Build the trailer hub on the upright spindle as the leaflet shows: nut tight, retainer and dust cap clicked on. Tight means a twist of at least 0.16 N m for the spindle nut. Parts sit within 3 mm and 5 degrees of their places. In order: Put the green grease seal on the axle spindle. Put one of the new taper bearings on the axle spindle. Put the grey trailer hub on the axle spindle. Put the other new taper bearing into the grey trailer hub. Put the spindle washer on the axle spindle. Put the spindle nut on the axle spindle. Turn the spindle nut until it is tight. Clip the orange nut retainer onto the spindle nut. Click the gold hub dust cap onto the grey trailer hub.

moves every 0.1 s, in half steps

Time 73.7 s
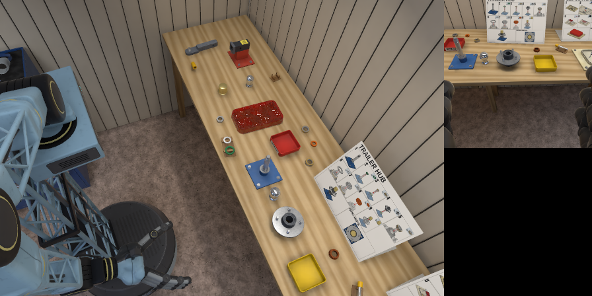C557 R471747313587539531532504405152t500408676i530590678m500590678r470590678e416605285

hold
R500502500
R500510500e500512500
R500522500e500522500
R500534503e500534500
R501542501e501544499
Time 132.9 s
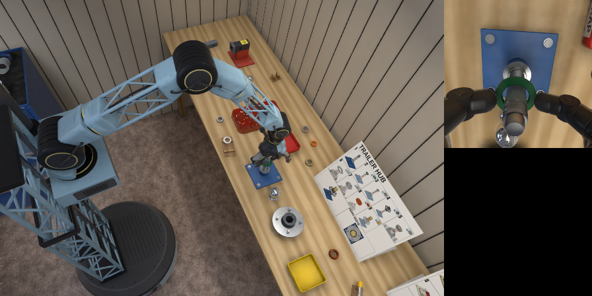C557 R563810432500600500592500539041t500464658i530595676m500528660r470595676e487655419

R500562500
R500552500
R500530500
R499510499
hold
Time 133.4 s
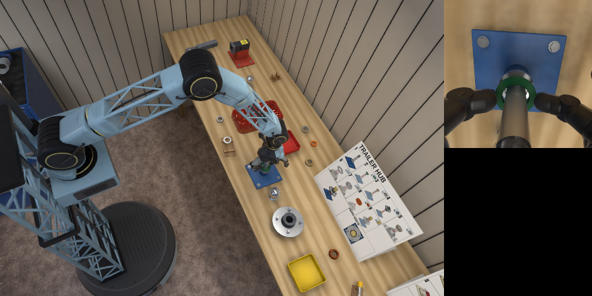C557 R563819432500600500592500539041t500464658i530595676m500528660r470595676e490663420

hold
R500502503
R500506503
R499510501
R500510500
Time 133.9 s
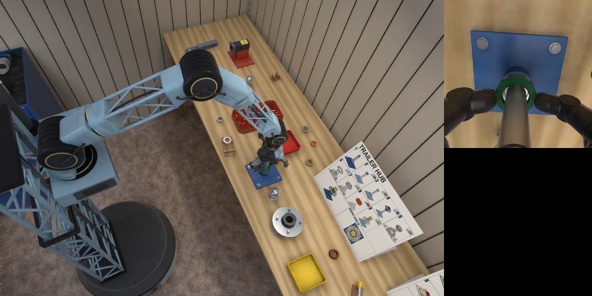C557 R563821432500600500592500539041t500464658i530595676m500528660r470595676e490664420

hold
hold
hold
R500502500
R501504499
hold
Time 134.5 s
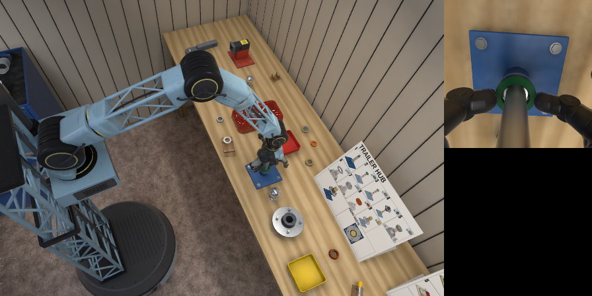C557 R563822432500600500592500539041t500464658i530595676m500528660r470595676e491665420

R500500500
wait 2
R500500500t500504498m500495498r500499500
Rt500501499m500498499
Rt500500501m500501500r500501500
Rt500499501r500501500
Rt500499502m500501500
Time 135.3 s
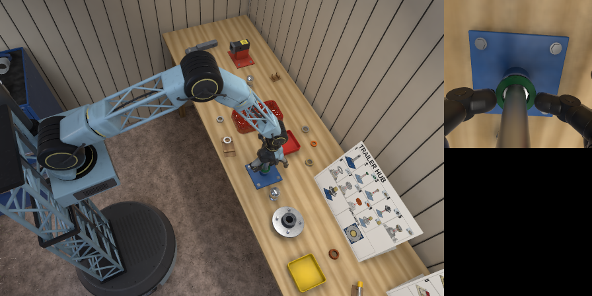C557 R563822432500600500592500539042t500464658i530595676m500529660r470596676e491665420

Rt500496506i500510495m500505500r500509495
Rt500495507i500519489m500508504r500517491
Rt500497505i500520488m500508505r500517490
Rt500499501i500519487m500505504r500516489
Rt500501498i500513491r500513490
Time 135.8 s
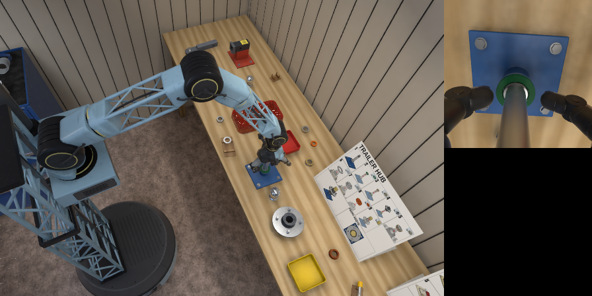C557 R563822432500600500592500539054t500459665i530615664m500537664r470613666e491665420

Ri500508493r500511492
Ri500504497r500507494
R500496500t500502495i500502498m500498497
R500478500t500503497m500498500
R500454500t500505498i500497502m500493498r500497502
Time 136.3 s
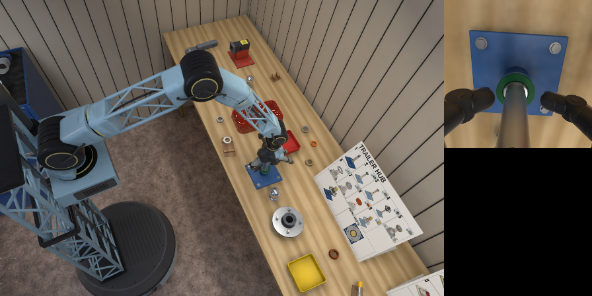C557 R563820432500600500592500539051t500462661i530623659m500536663r470624657e490664420

R500428500t500501497i500502498m500499497r500501500
R500412500t500501501i500503497m500497498r500500501
R500402500t500504500i500501499m500493497r500496504
R500398500t500499500i500505496m500502500r500500499
R501398501t500499498i500503497m500503499r500501499
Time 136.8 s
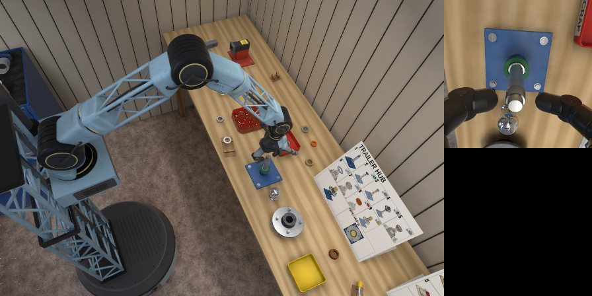C557 R563798432501600500592499539041t500466659i530618663m500529660r470621660e483648418

R501404501i500505496
R500422500i500505496r500502498
R501442499
R501468499
hold
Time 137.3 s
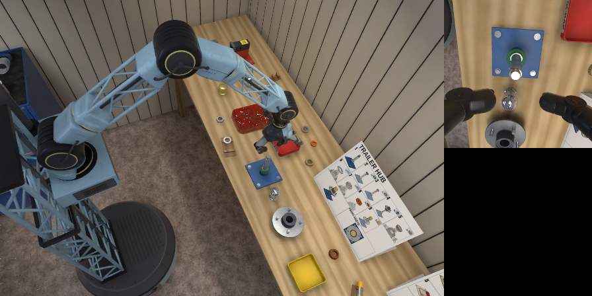C557 R563780432500600500592500539048t500463658i530624658m500535660r470624657e476638417

hold
hold
B504500500
B514500500
B529500500
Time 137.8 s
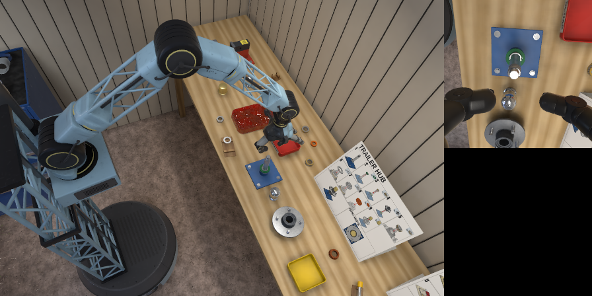C557 R565779433500600500592500539048t500463658i530625657m500535660r470624657e478638418

B543500500
B554500500
B559500500
B559500500
B555500500
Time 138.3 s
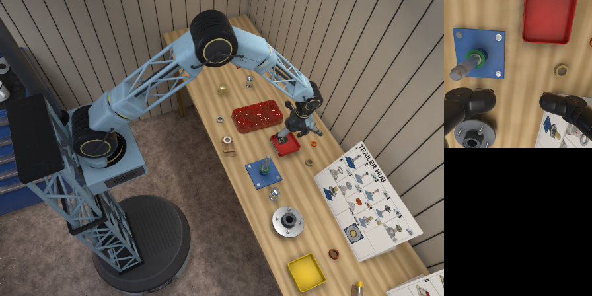C557 R590780446500600500592500539048t500463658i530625657m500535660r470624657e502638430

B547500500
B535500500
B519500500
hold
hold
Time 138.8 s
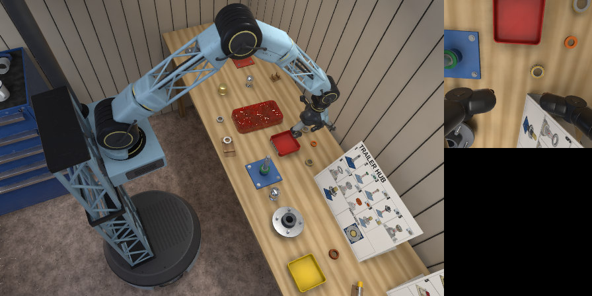C557 R603780452500600500592500539048t500463658i530625657m500535660r470624657e516638437

hold
hold
R507516498500502500500
R514530494500504500500
R524558492500508500500
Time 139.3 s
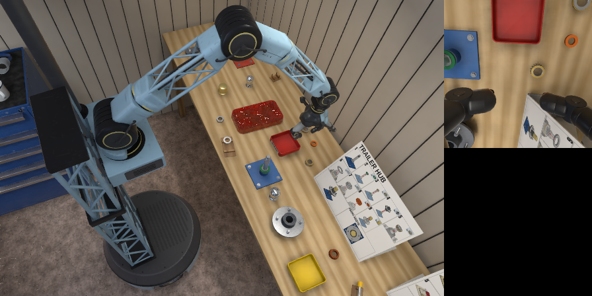C557 R604782452500600500593500537048t500463658i530625657m500535660r470624657e517640437

R529576491500510500500
R532588491500512500500
R536592489500512500500
R538594488501512499500
R540592488500514497500
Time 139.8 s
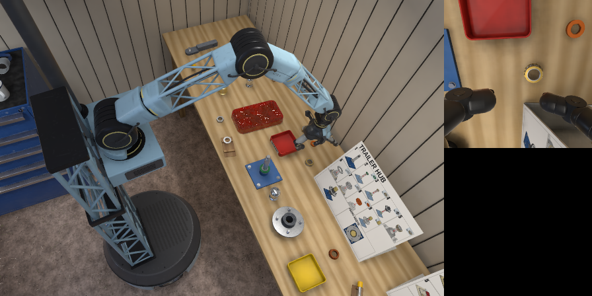C557 R613805449499600500596501527048t500463658i530625657m500535660r470624657e529660437

R539586486500512497500
R536582489500512497500
R526568491501510499500
R515550495501506499500
R507524498500502497500
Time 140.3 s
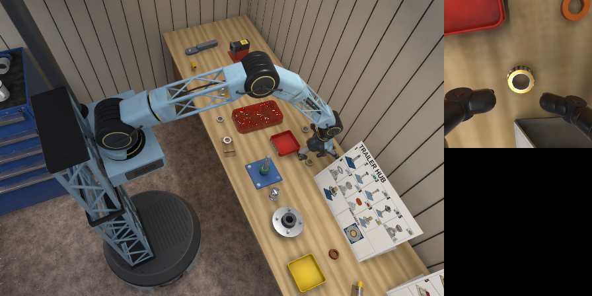C557 R622824447499600500598501518048t500463658i530625657m500535660r470624657e536679437

R501508499
hold
hold
hold
R500514503
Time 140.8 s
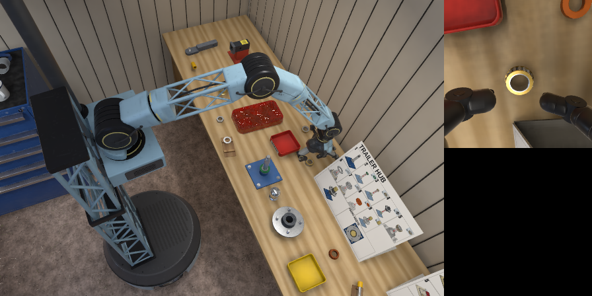C557 R622825447500600500598500518048t500463658i530625657m500535660r470624657e536680437

R502530504
R502544504
R503544503
R501538501501502499500
R499528501
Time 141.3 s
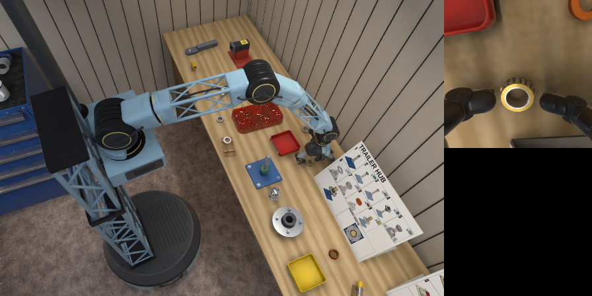C557 R622835447500600500598500517048t500463658i530625657m500535660r470624657e538688438

R500514500
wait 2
R500500500
hold
R500502500
R500504500
hold
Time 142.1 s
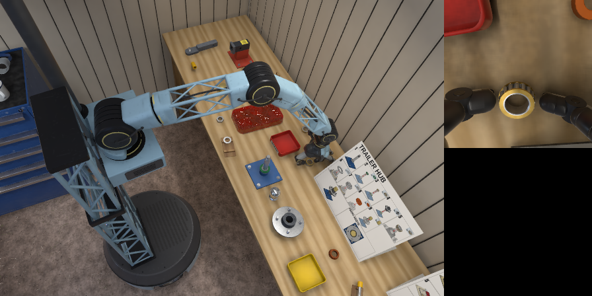C557 R622837448500600500599500517048t500463658i530625657m500534659r470624657e538690438

hold
Rt500501500m500499501
Rt500505500m500495501
hold
Rt500504500
Rt500504500m500495500
Rt500502499m500498499
Rt500505498i500496503m500492497r500497503
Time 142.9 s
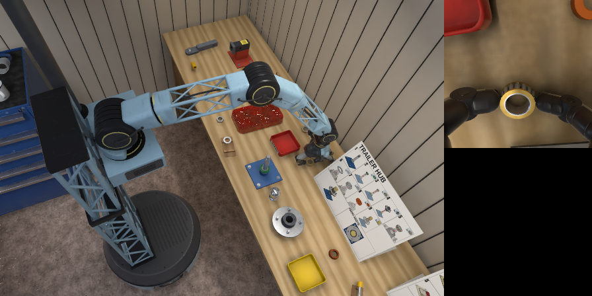C557 R623837448501600500599499517039t500467658i530625657m500530660r470624657e538690438

Rt500509497i500493506m500487495r500494505
R499498499t500510497i500493506m500485494r500493506
R497480500t500510497i500492506m500485495r500492506
R494456500t500508497i500492506m500487495r500492506
R483428504498502496500t500507497i500492506m500489496r500492506
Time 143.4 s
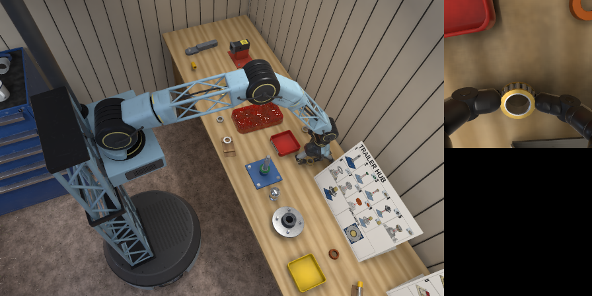C557 R622833448500600500599500517036t500469658i530615665m500528659r470615664e538686438

R468412503497506489500t500504498i500492505m500494498r500492505
R448410502496510483500t500505498i500492505m500492498r500492505e447374538
R436416497497512479500t500507497i500492505m500490496r500492505e437376543
R429420493496514478500t500508497i500492505m500488495r500492505e431380538
R424420486496514478500t500509496i500492504m500487494r500492505e427386531
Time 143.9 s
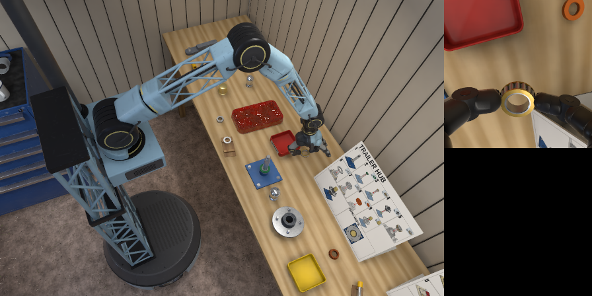C557 R609811447517599497598484508035t500469658i530604672m500528660r470604672e524655445

R421424480497514479500i500495502m500485494r500491504
R420428472498514485500i500497501r500494503
R420432466500514497500t500511496i500496502m500484494r500496502
R420434461505514510500r500498501
R420442455507516519500
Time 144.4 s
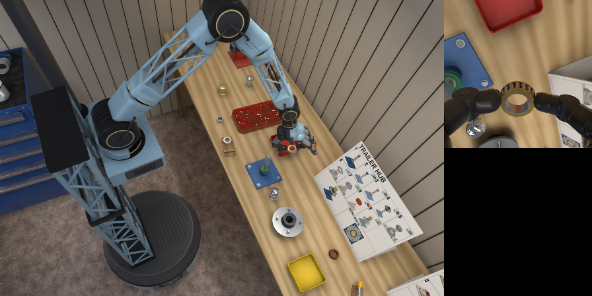C557 R587792440526597495596474495035t500469658i530596676m500528660r470595676e506630445

R418450451506516527500
R415462454507514528500
R417474455506512527500
R430492459506510524500
R447508472504510520500
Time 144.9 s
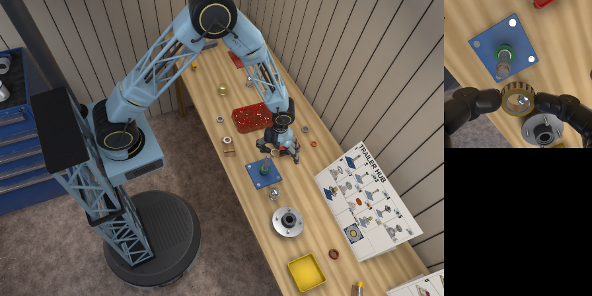C557 R566784428506600499598494483035t500470659i530595677m500528660r470594676e499619434

R472512486502506513500
R490506496
hold
hold
hold
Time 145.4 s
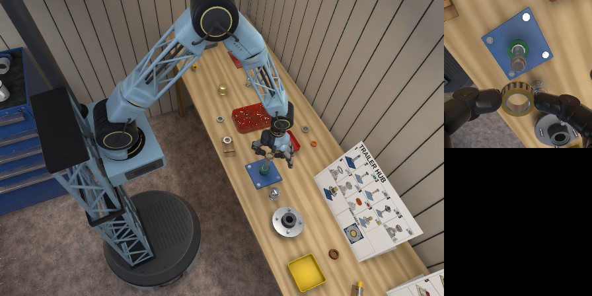C557 R562786426500600500598500480035t500470659i530595677m500528660r470594676e500620432

hold
R502514515499500501500
R506530529
R506542535496500502500
R503542527
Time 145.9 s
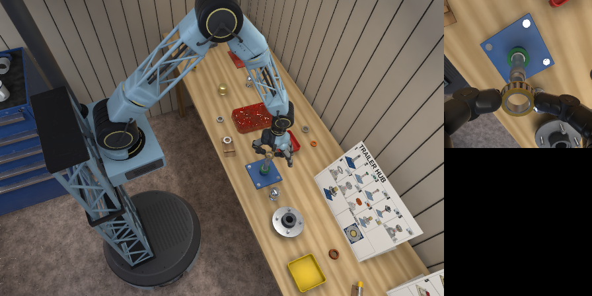C557 R563791431499600499598501480035t500470659i530595677m500528660r470594676e503624437

R499536513
R500528503
R500526500
R500528500
R499538501
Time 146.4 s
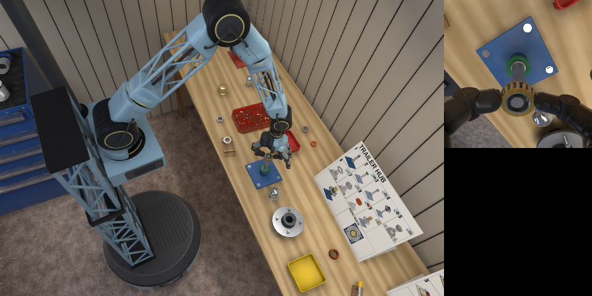C557 R563799433499600498598501480035t500470659i530595677m500528660r470594676e508630439

R499552499
R499562499
R499566499
R500564500
R500558500
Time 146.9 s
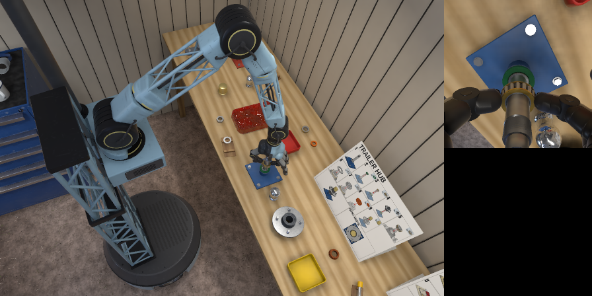C557 R563815433499600498598501480035t500470659i530595677m500528660r470594676e517641439

R500544500
R497530500
R500514500
hold
R500500500
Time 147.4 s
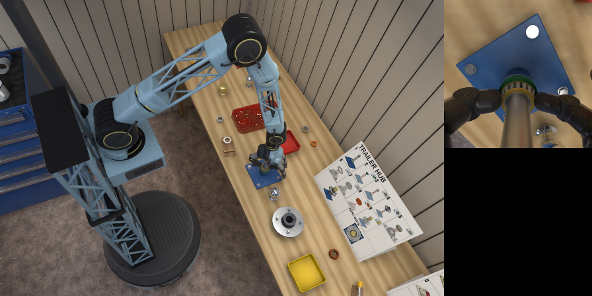C557 R563822433499600498598500480035t500470659i530595677m500528661r470594676e521646438

hold
Rm500488495
Rt500503504i500499500m500495502
Rt500484517i500498501m500515517r500498501
Rt500457520i500497501m500545520r500497501
Rt500444514i500497501m500558513
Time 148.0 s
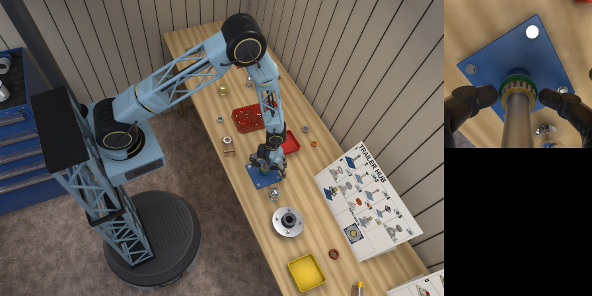C557 R563822433499600498598500480063t500457673i530593677m500544676r470593677e521646438

Rt500452503m500543503r500497501
Rr500499501
Rt500486497m500509498
Rt500494498
R500496500
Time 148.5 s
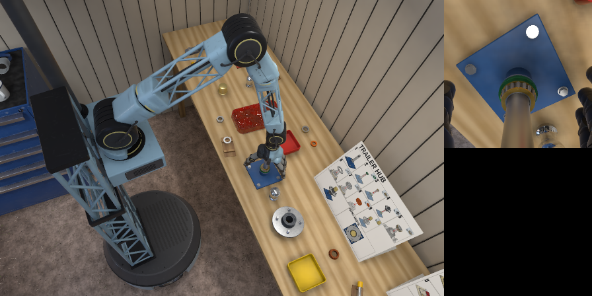C557 R563822433499600498598500480152t500408676i530590678m500589679r470591678e521646438

R500476500
R500452500
R500430500
R500416500
R500410500
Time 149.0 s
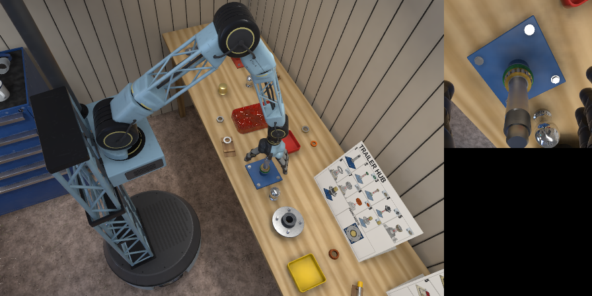C557 R563809433500600498598500480152t500408676i530590678m500590678r470591678e514636438

R500410500
R501412496
R505420483499500499500
R511454451497500489500
R519492418493502481500
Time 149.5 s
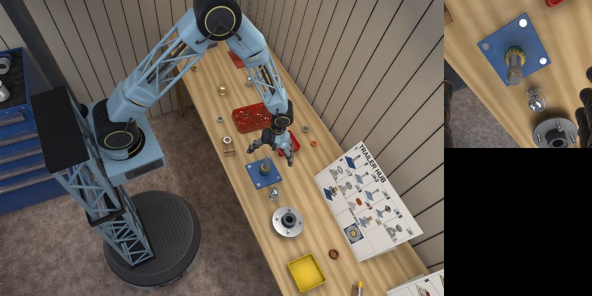C557 R564788428503600497598496480152t500408676i530591678m500590678r470591678e501622436

R524518398492502476500
R528526396492502476500
R528530399490504478500
R530530401490504481500
R533530400494502492500
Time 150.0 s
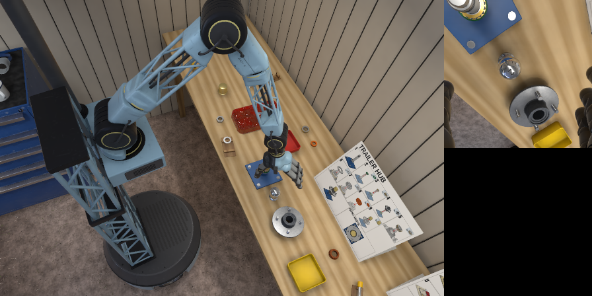C557 R571794402522597489595476479152t500408676i530591678m500590678r470591678e507625424

R535526397499502504500
R538520394504504514500
R538518397510504519500
R535520400513504522500e536548406
R532524408514502520500e536554414
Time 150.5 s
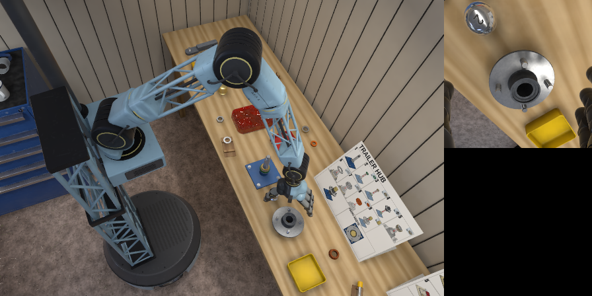C557 R580800375509599493596489475152t500408676i530591678m500590678r470591678e517635403

R523534438512502516500e533554433
R512538465509502511500e527548455
R505526486
R501510496501500501500
hold
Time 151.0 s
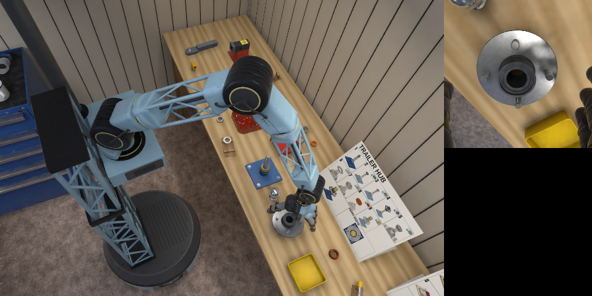C557 R584807366500600500597500474152t500408676i530591678m500590678r470591678e522645393

R499500501
hold
hold
R499520501
R500544503
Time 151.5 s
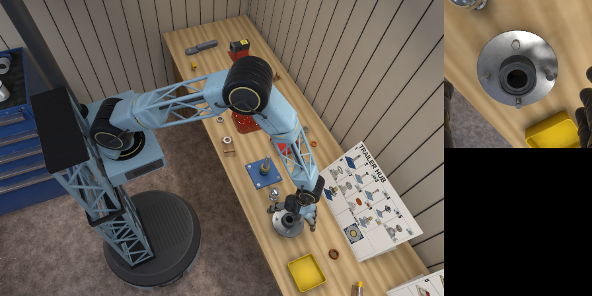C557 R583808366500600500597500474152t500408676i530591678m500590678r470591678e523645392

R500562506
R502564504
R497556503
R500542500
R500534500
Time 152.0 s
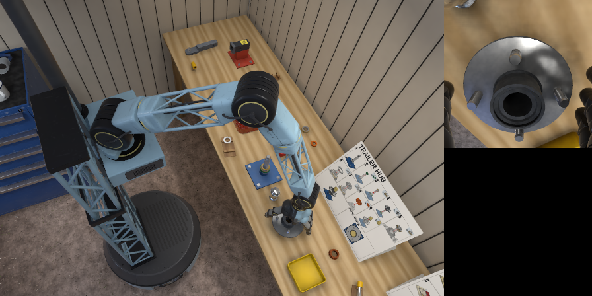C557 R584823367500600500597500474152t500408676i530591678m500590678r470591678e529656391

R499530501
R499518501
hold
hold
Rt500502500i500498500m500499500r500498500
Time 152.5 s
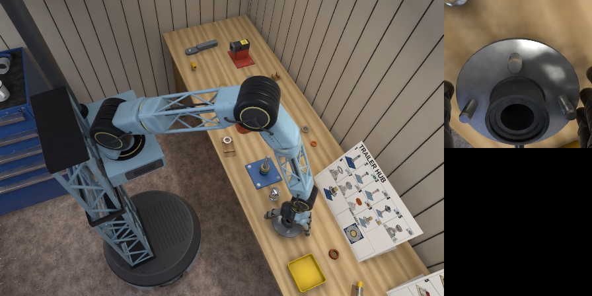C557 R584827367500600500597500474152t500409676i530589678m500589678r470589679e530659390

Rt500505500i500494500m500495500r500494500
Rt500508500i500491500m500492500r500491500
Rt500510500i500490500m500490500r500490500
Rt500511500i500490500m500490500r500490500
Rt500509500i500490500m500489500r500490500
Rt500507499i500489499m500490499r500490499
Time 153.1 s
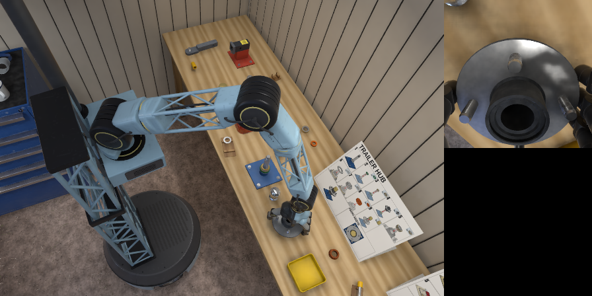C557 R584827367500600500597500474132t500421676i530573678m500576678r470574679e530659390

Rt500494500i500489500m500502500r500490499
Ri500489500r500490499
Rt500504501i500499500m500496501r500499500
Rt500518503i500494501m500488501r500495501
Rt500529503i500489501m500483501r500490501
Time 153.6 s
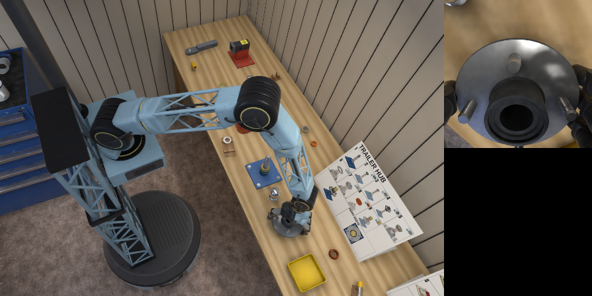C557 R584827367500600500597500474131t500420676i530567678m500575678r470569678e530659390

Rt500529503i500484501m500483502r500484502
Rt500529502i500481501m500480502r500481501
hold
Ri500482501
Ri500483501
hold
hold
R500494500
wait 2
R499476501
R499458501
R499434507t500531503i500485501m500482502r500486502
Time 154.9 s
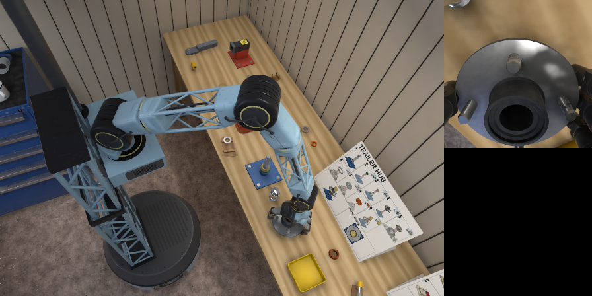C557 R584825367500600500597500474130t500421676i530566678m500574678r470567678e529657390

R494408516
R489400536500504500500
R483402552500508500500
R477412568499508501500
R475416577499508501500
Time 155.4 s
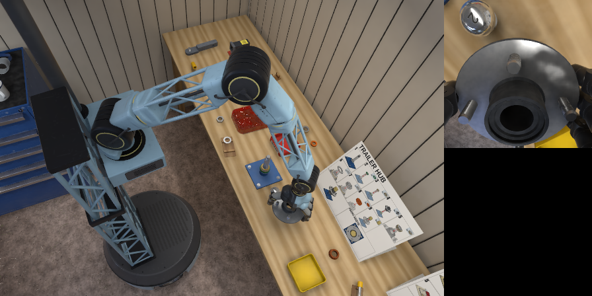C557 R580805377501600500595499470130t500421676i530566678m500574678r470568678e520640400

R471422587499508501500
R470426588500508500500
R468432592501508501500
R470436594500508503500
R467440597500508503500
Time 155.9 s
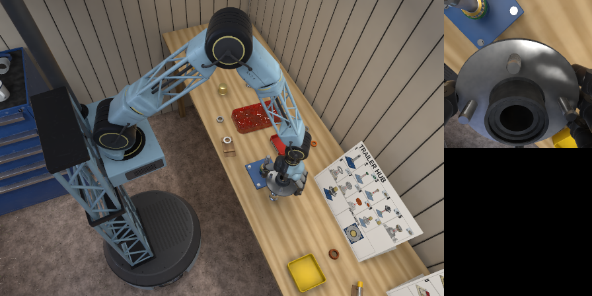C557 R573789401501600500593500463130t500421676i530566678m500574678r470568679e508625417

R467444600499508501500
R466448598500508500500
R469454595500508500500
R470468588500508503500
R475484577500506503500
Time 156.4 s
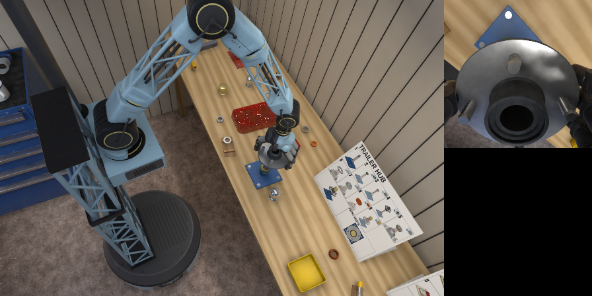C557 R564779426500600500590500455130t500421676i530566678m500574678r470568679e497617433

R484512548
R493534520
R497542500
R500534497
R499524499
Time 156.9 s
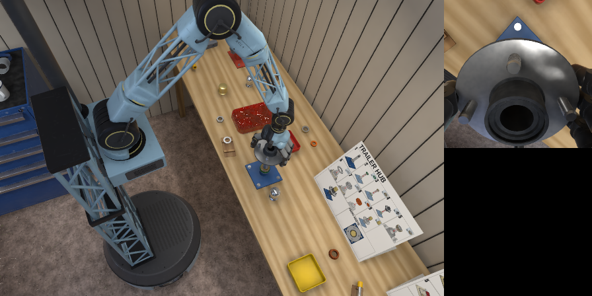C557 R563789432499600500589500454130t500421676i530566678m500574678r470568679e501622437

R497522500
R500524500
R499528499
R499534499
R497540500
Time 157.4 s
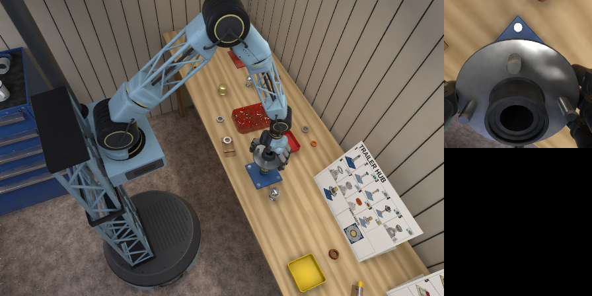C557 R562799432499600500589500455130t500421676i530566678m500574678r470568679e508629437

R500540500
R497532500
R497512500
R497496500
hold
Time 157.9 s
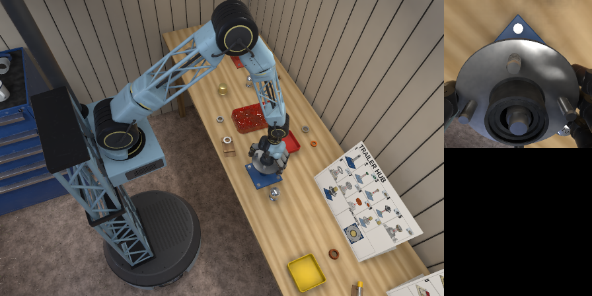C557 R563808432500600500589500454130t500421676i530566678m500574678r470568679e513635437

hold
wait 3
R497488497
hold
R499488499
hold
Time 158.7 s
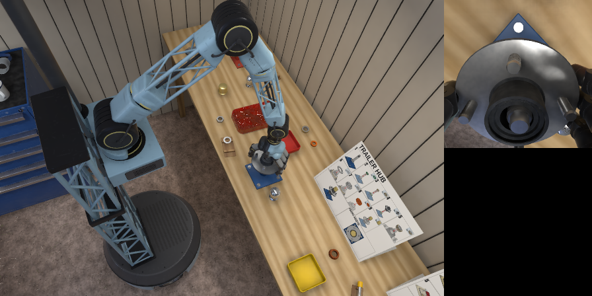C557 R562808432500600500589500454130t500421676i530566678m500574678r470568679e513635436

hold
R501496501
R504504501
R503510503
R501508501
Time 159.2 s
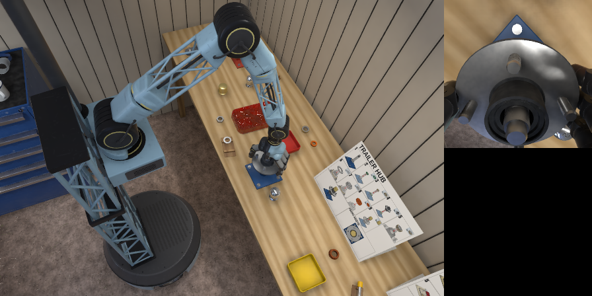C557 R563811433500600500589500454130t500421676i530566678m500574678r470568679e515637437

R500506500
R499506499
R499506499
R499504501
R500498503
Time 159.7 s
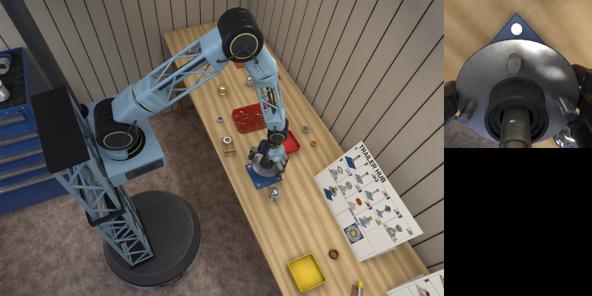C557 R563815432499600500589500454130t500421676i530566678m500574678r470568679e518641437

hold
hold
R499504501t500521502i500490501m500484502r500494501
Rt500518505i500508501m500492503r500506501
Rt500495502i500530496m500504503r500524497
